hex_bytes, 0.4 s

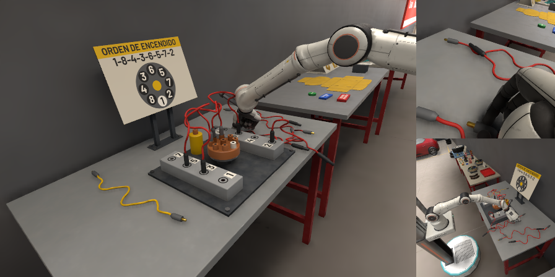R 104 506 1141, -34 91 24, 57 0 82, 0, tips 25 50 154, 26 79 157, 9 63 90, -14 59 80, -31 59 73. Base. Camera 1328, -3 43 90, 100 7 0

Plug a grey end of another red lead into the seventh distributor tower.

8098F1800800800800FFF7EE77985E7E087A86680080A7D28048177DF7F880D7E4800800800
